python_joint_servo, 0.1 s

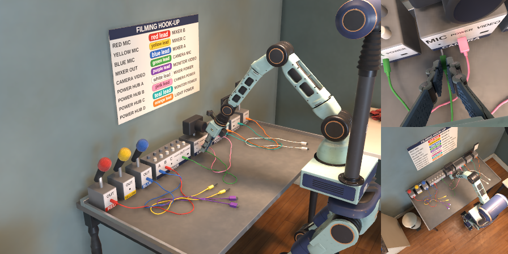R joints -5 39 -1 106 -15 6 20, 646 39 57, 49 0 -87, -1 -100 -1, 10. Torso joints 333. Base. Camera -370 1453 899, 57 -73 -39, -79 -61 -3
arm.servo_j([-0.095, 0.674, -0.020, 1.857, -0.266, 0.100, 0.347])
arm.gripper.move(0.010)
torso.move(0.333)
base.move(0.000, 0.000, 0.000)

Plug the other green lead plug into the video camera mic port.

arm.servo_j([-0.080, 0.677, -0.005, 1.843, -0.269, 0.111, 0.336])
arm.gripper.move(0.000)
